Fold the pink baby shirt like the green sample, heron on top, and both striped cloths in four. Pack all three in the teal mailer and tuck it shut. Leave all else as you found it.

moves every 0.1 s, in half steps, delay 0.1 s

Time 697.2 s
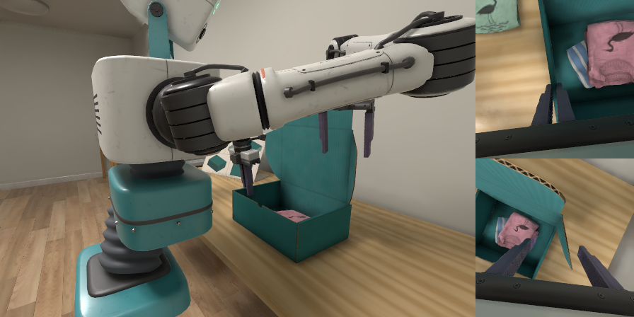C511 R576528416515597517579499438101e563482332 L512577470513599509554500416009e445522511

R506500495499484498500
R503500497500490500496
R502500499
R502500499500500500496
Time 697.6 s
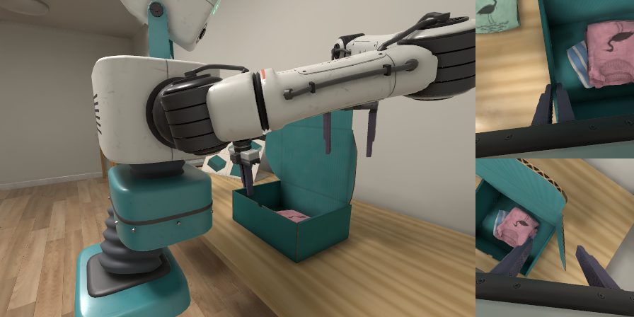C511 R577528416514597518584498445093e563483331 L512577470513599509554500416009e445522511

hold
R500500500500500500496
hold
R500500500500500500496
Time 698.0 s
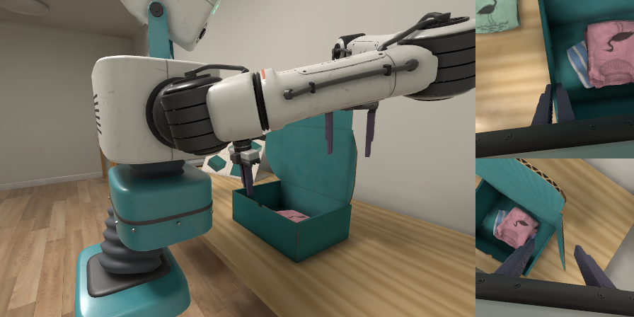C511 R577528416514597518584498445085e563483331 L512577470513599509554500416009e445522511

hold
R500500500500500500496
hold
R500500500500500500496
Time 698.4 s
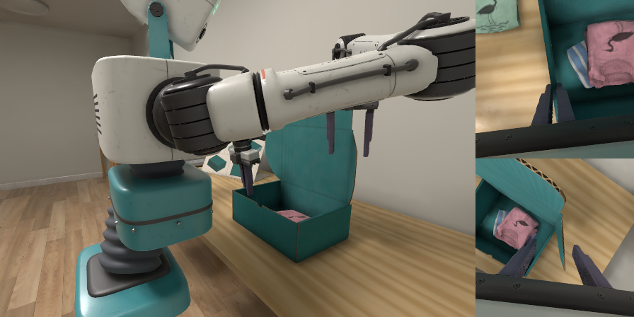C511 R577528416514597518584498445077e563483331 L512577470513599509554500416009e445522511

hold
R500500500500500500496
hold
R500500500500500500496
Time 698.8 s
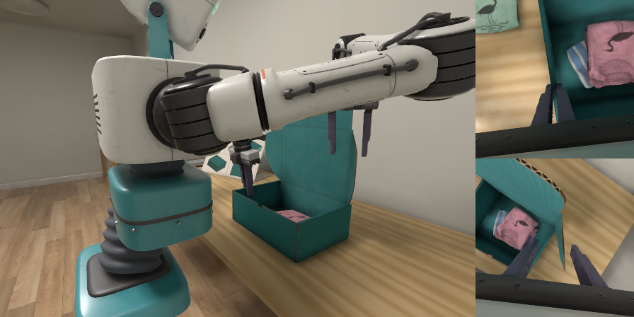C511 R577528416514597518584498445069e563483331 L512577470513599509554500416009e445522511

hold
R500500500500500500496
hold
R500500500500500500496
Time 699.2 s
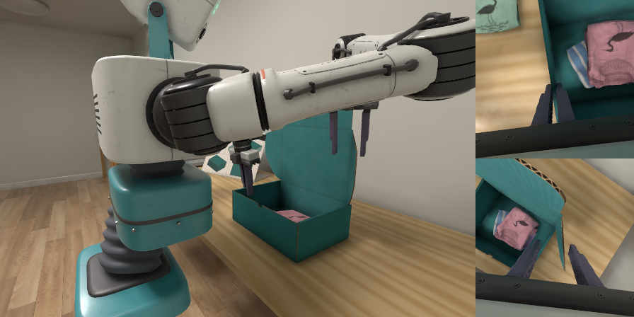C511 R577528416514597518584498445061e563483331 L512577470513599509554500416009e445522511

hold
R499500498500500500496
hold
R500500500500500500496
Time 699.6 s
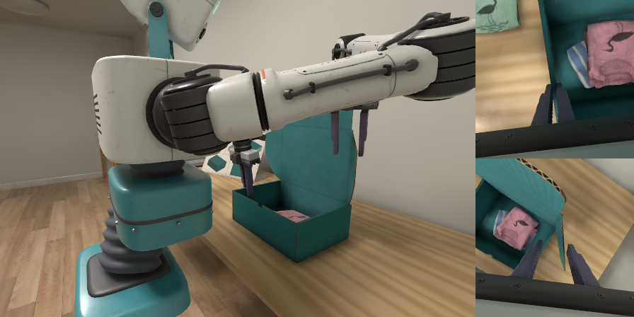C511 R577528415514597518584498445053e563483331 L512577470513599509554500416009e445522511

hold
R500500500500500500496
hold
R500500500500500500496
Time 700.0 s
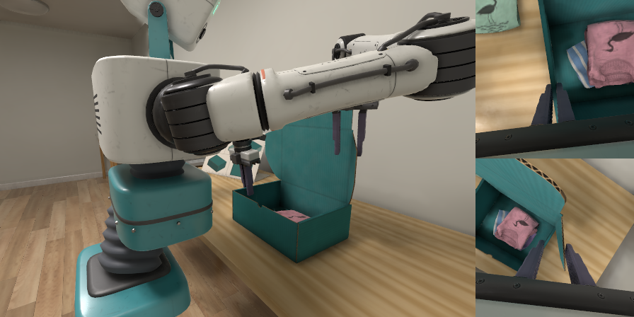C511 R577528416514597518584498445045e563483331 L512577470513599509554500416009e445522511

hold
R500500500500500500496
hold
R500500500500500500496
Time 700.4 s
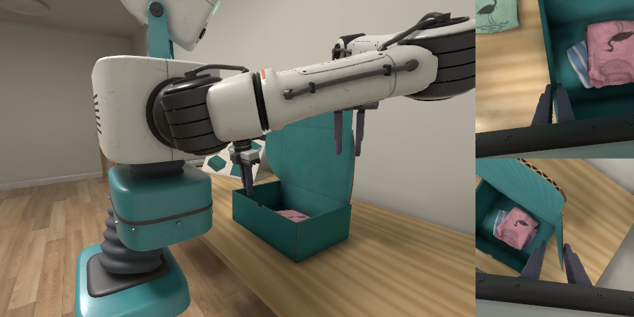C511 R577528416514597518584498445037e563483331 L512577470513599509554500416009e445522511

hold
R500500500500500500496
hold
R498500501500500500496
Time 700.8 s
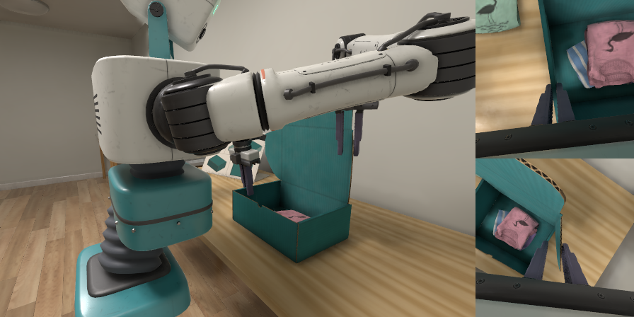C511 R577528416514597518584498445029e563483331 L512577470513599509554500416009e445522511

hold
R500500500500500500496
hold
R500500500502500499496
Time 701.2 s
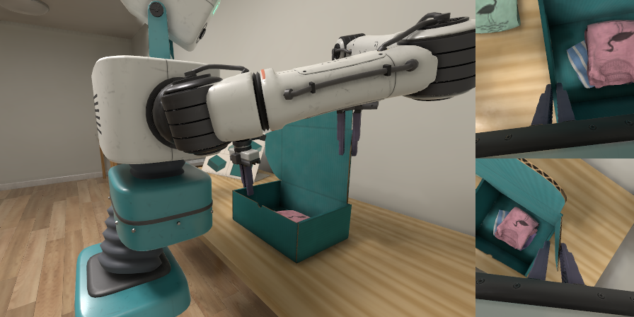C511 R577528416514597518584498445021e563483331 L512577470513599509554500416009e445522511

hold
R500500500500500500496
hold
R500500500500500500496
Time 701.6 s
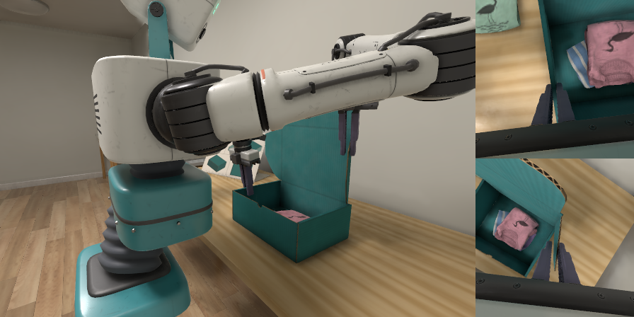C511 R577528416515597519584498445013e563483331 L512577470513599509554500416009e445522511

hold
R500500500500500500497
hold
R500500500500500500497
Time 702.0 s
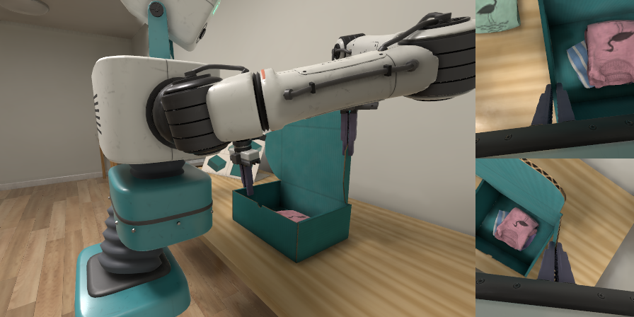C511 R577528416514597519584498445003e563483331 L512577470513599509554500416009e445522511

hold
hold
R499500498500500500505
hold
R500500500
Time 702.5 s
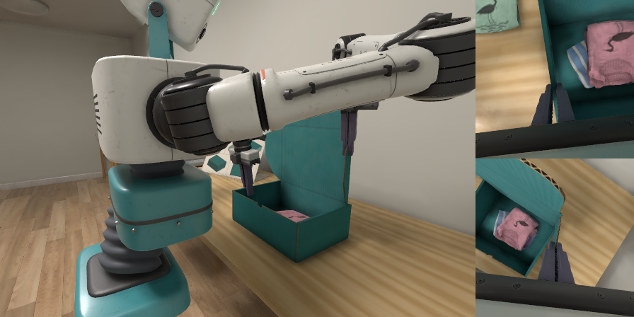C511 R577528416514597519584498445002e563483330 L512577470513599509554500416009e445522511

hold
hold
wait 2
L499494498500500500521
L499486498
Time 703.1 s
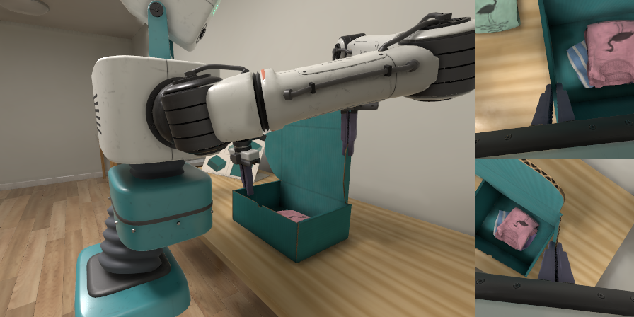C511 R577528416514597519584499445002e563483331 L511576470513599509555500416009e445521511

L501456502497506500500
L504428505496510498528
L502422509497512500500
L502428512496516501500e499462508
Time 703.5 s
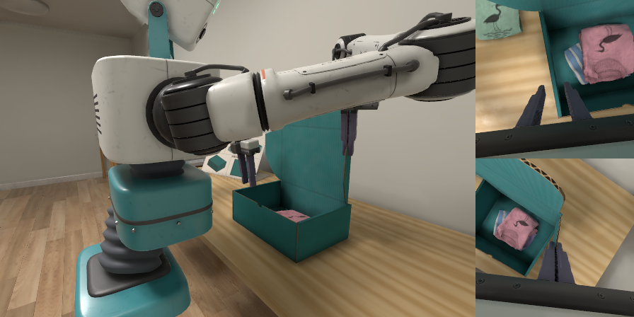C511 R577528416514597519584498445002e563483331 L512563471514599506549498413041e445516512

L504436515496520501500e493452511
L505444516498522501500e495450509
L503450516498524501500
L502454519498528501500
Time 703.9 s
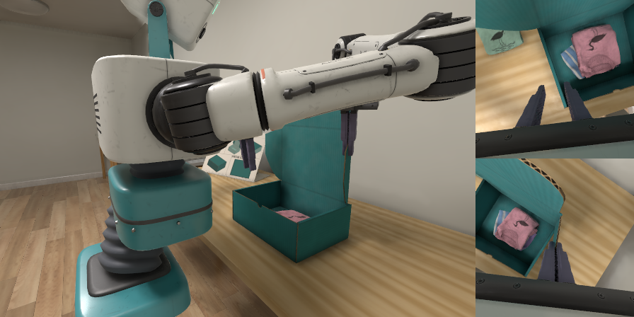C511 R577528416514597519584498445002e563483331 L513551474514599502536497407041e445508513

L505456522498530501500e491470505
L505458522500532500500e493462504
L505460522500534500500
L505462525500534500500
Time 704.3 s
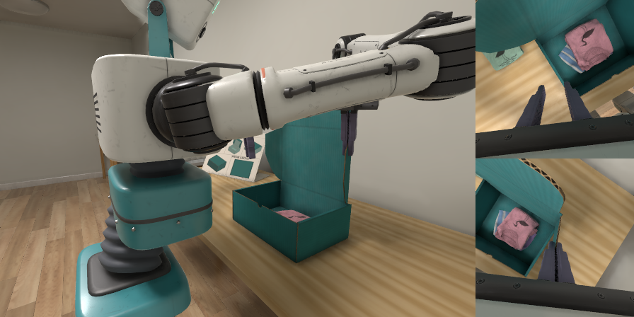C511 R577528416514597519584498445002e563483330 L514541479513599497509496401041e443500514

L507462525500534497500e493478501
L507464525500534497500e493470501
L509466524502534499500e497474500
L511466522502534499500e503474497
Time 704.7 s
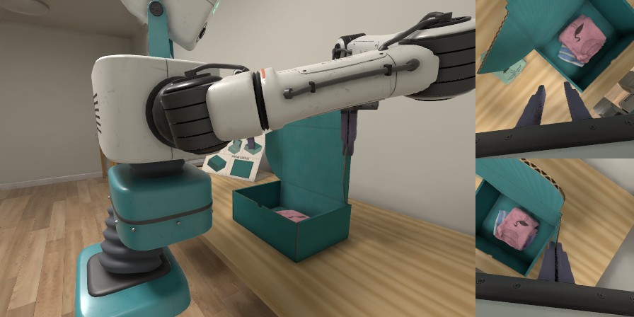C511 R577528416514597519584498445002e563483331 L516532485513599494483496401041e442495514

L511466522500532497500e500470497
L511464522500532497500e505472496
L513462523502530496500e505476496
L513462523501530494500e506474495
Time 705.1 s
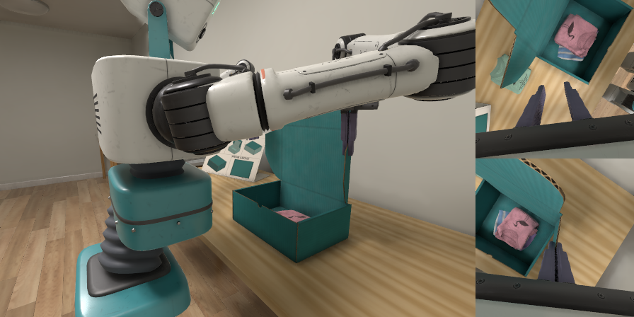C511 R577528416514597519584498445002e563483331 L518525489513599491462497408041e443490514

L515464524501530494500e511476494
L517466524502530496500e512476493
L522470526502530496500e515470490
L524474527502530496500e520476489
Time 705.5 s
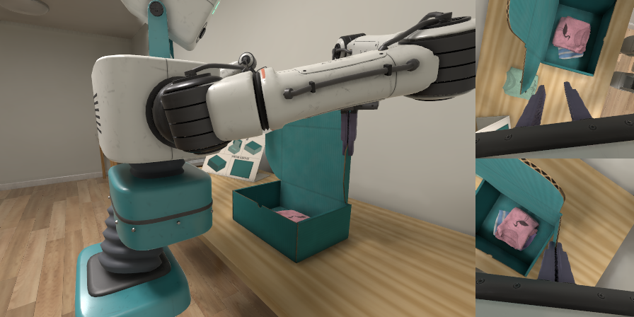C511 R577528416514597519584498445002e563483331 L522517495514598488439499420041e445483512

L527482524503530495500
L533492525505530496500
L540502527505530496500
L546512527505528496500
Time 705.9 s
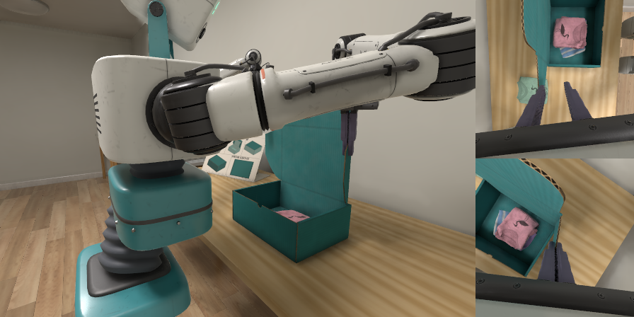C511 R577528416514597519584498445002e563483331 L530514500514598486423502437041e452481509

L538512521503520497500
L524510514503512497500
L511506507502506499500
hold
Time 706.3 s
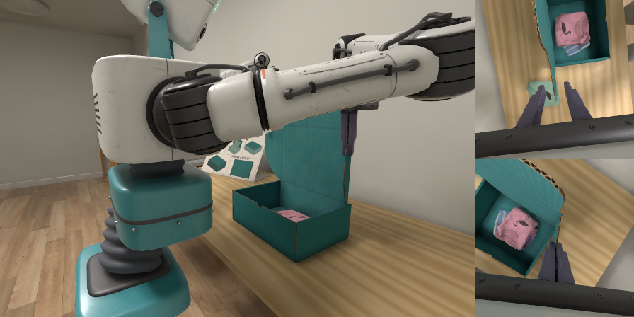C511 R577528416514597519584498446002e563483331 L536517504514598486416504446041e458481506

hold
L503512497
L505524496
L507534496
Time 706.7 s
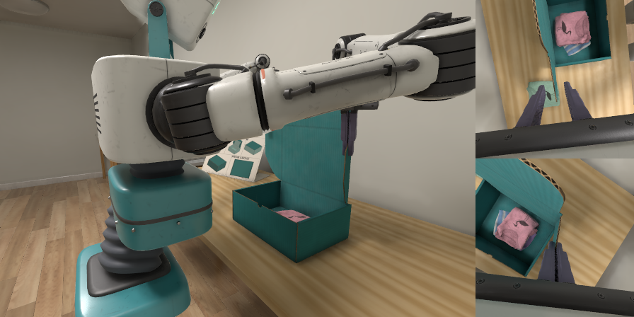C511 R577528416514597519584498445002e563483331 L536518503514598486416504446041e458481507

L507538496502500499496
L506538495
L505530496500498500496
L503516497500500500496
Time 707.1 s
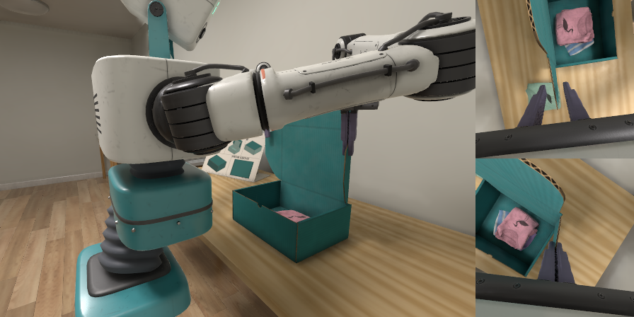C511 R577528416514597519584498445002e563483331 L538527502514598487416505445037e457486508

hold
L500498500499500498496
hold
L500500500
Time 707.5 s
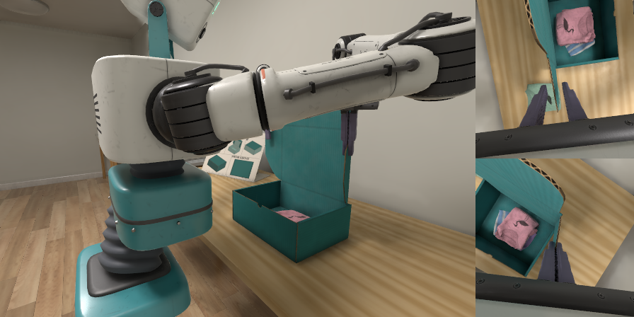C511 R577528416514597519584498445002e563483331 L538528502515598487416505446032e457486508

hold
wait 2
L500500500501500502496
hold
L500500500500500500496
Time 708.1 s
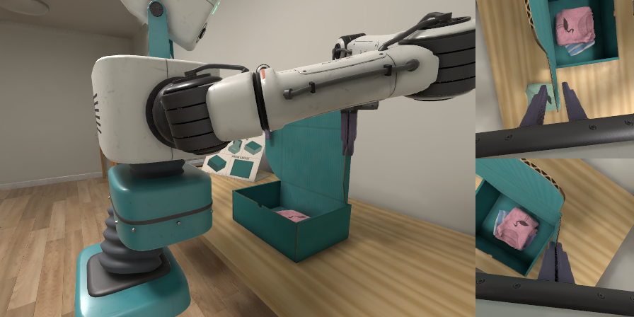C511 R577528416514597519584499445002e563483331 L538528502514598487416505446028e457486508

L500500500500500500496
hold
L500500500500500500496
L498500501500500500496
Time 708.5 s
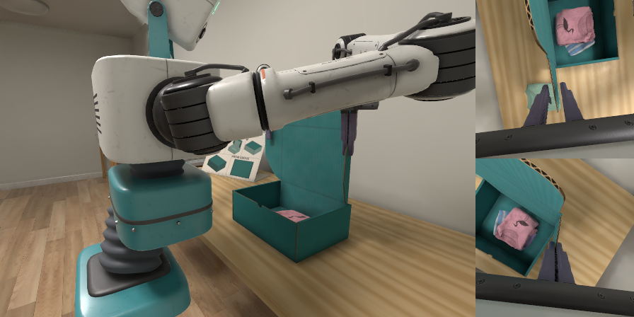C511 R577528416514597519584499445002e563483331 L538528502514598487416505446024e457486508

hold
L500500500500500500496
hold
L500500500500500500496
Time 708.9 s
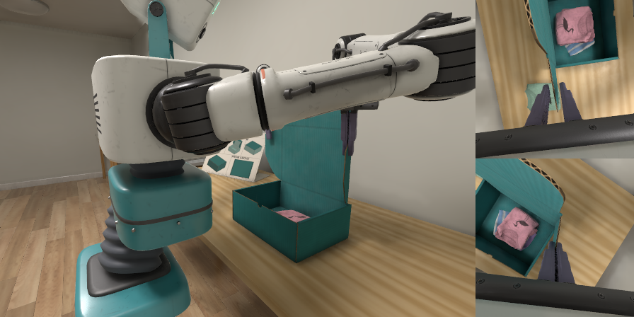C511 R577528416514597519584498445002e563483331 L538528502514598487416505446020e457486508

L500500500500500500496
L500500500500500500496
L500500500500500500496
L500500500500500500496
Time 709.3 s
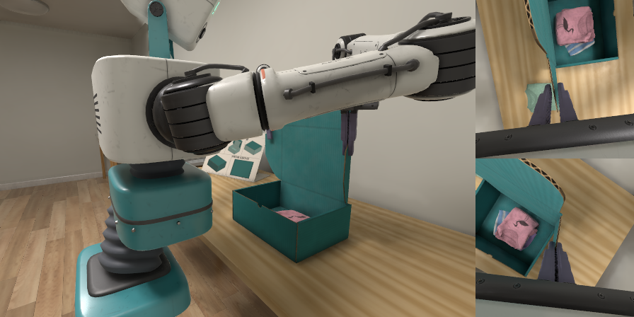C511 R577528416514597519584498445002e563483331 L538528502514598487416505446012e457486508

L500500500500500500497
L500500500500500500497
hold
L500500500500500500497
